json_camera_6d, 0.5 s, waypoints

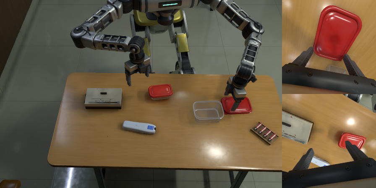R -13 -74 1473, 3 65 76, 82 -45 35, 93. L 441 34 1520, -9 64 76, 15 76 -63, 89. Base. Camera 1755, -1 -64 -77
{"right": {"position": [-0.013, -0.074, 1.473], "rotation": [-0.569, -0.612, 0.550, 0.822, -0.445, 0.355], "gripper": 0.093}, "left": {"position": [0.441, 0.034, 1.520], "rotation": [0.984, -0.061, 0.169, 0.155, 0.764, -0.627], "gripper": 0.089}, "base": [0.000, 0.000, 0.000]}

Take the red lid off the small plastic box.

{"right": {"position": [0.085, -0.054, 1.514], "rotation": [-0.990, 0.044, 0.137, 0.054, -0.773, 0.632], "gripper": 0.093}, "left": {"position": [0.388, 0.003, 1.523], "rotation": [0.531, -0.781, 0.328, 0.836, 0.421, -0.352], "gripper": 0.089}, "base": [0.000, 0.000, 0.000]}
